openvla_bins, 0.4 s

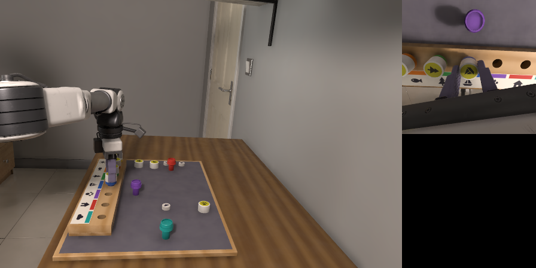R -265 121 891, -7 96 28, 41 29 -87, 32. Base. Camera 459, 9 -96 -28

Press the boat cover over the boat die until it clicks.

129 126 128 128 128 128 0 128 128 128
